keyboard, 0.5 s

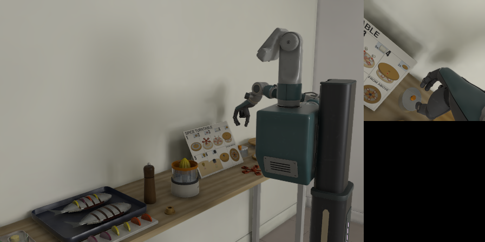R 318 418 1876, 1 100 0, -74 1 67, 34, tips 15 22 125, 24 71 125, 6 71 125, -10 40 66, -21 39 60. Base. Camera 608, 0 21 98, 100 2 0

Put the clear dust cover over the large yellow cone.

> f87 w38 e4 j1 x1
